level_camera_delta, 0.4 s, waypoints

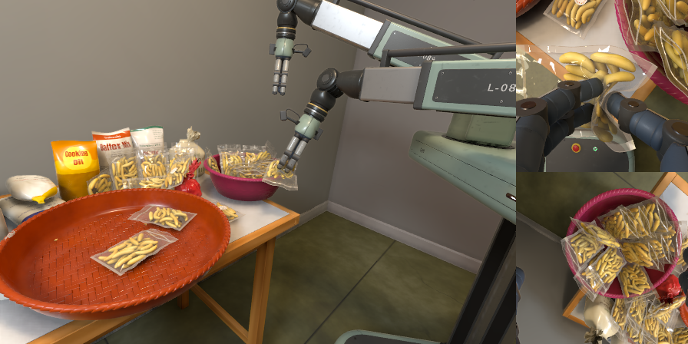R 74 29 915, 0 100 0, -11 0 -99, 126, tips 0 -75 146, 12 74 147, -12 74 147. L 96 221 710, -39 92 -8, 15 15 98, 2, tips 0 10 144, 12 -7 147, -12 -11 145. Camera 374, 3 33 94, 100 -9 0

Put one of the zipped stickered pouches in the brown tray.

R500500500 L496475498500500500498t500491496i500509496m500504499
